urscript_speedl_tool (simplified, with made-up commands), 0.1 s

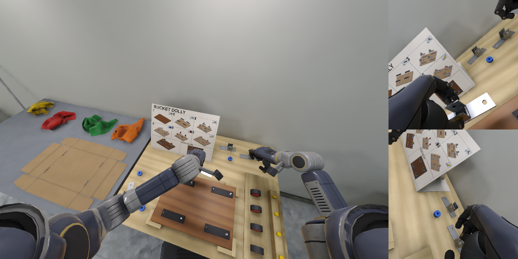R 307 599 297, -1 100 0, -42 0 91, 26, tips 16 18 107, 16 75 107, 7 44 74, -10 40 66, -21 39 59. L 23 582 277, 0 100 1, -32 1 -95, 29, tips 15 -24 124, 24 -69 126, 6 -68 125, -10 -42 56, -22 -42 51. Base. Head 0 49. Camera 759, 0 75 66, 100 0 0

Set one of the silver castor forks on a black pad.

right: speedl(in_tool([0.000, 0.000, 0.000, 0.00, 0.00, 0.00]), a=5)
right: rq_move(184)
right: set_thumb([0.000, 0.000, 0.000])
right: set_index([0.000, 0.000, 0.000])
right: set_middle([0.000, 0.000, 0.000])
right: set_ring([0.000, 0.000, 0.000])
right: set_little([0.000, 0.000, 0.000])
left: speedl(in_tool([0.207, 0.046, 0.100, -0.01, 0.00, -0.07]), a=5)
left: rq_move(216)
left: set_thumb([0.000, 0.000, 0.000])
left: set_index([0.000, 0.000, 0.000])
left: set_middle([0.000, 0.000, 0.000])
left: set_ring([0.000, 0.000, 0.000])
left: set_little([0.000, 0.000, 0.000])
set_base([0.000, 0.000, 0.00])
set_head([0.00, 0.00])
